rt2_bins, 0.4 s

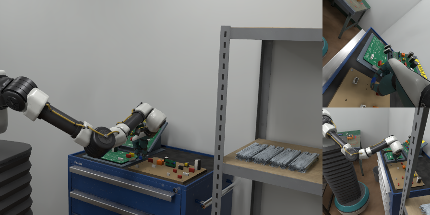R 498 -458 40, 17 -4 -98, 40 91 3, 6, tips 15 31 125, 16 60 126, 6 44 67, -9 41 59, -21 40 53. Base. Camera -1174 -1110 590, 93 31 -18, 32 -95 3

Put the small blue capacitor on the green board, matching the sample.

0 134 163 133 128 128 54 255 128 128 128 128 128 128 128 128 127 127 129 127 128 128 128 128 128 128
